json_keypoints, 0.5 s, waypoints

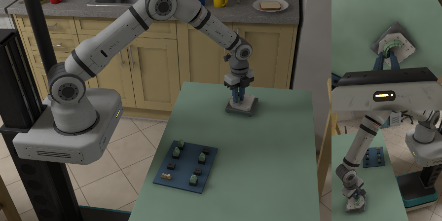R 610 312 58, 0 1 -100, 75 66 1, 17. Base. Camera 657 -979 968, -21 77 -60, 98 21 -8
{"arm": {"points": [609.7, 311.4, 177.7, 596.1, 299.7, 57.5, 624.2, 324.5, 57.8]}, "base": [0.0, 0.0, 0.000]}

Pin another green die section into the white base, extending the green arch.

{"arm": {"points": [609.4, 310.7, 166.8, 602.2, 304.4, 46.8, 617.6, 317.9, 46.9]}, "base": [0.2, 0.0, 0.000]}
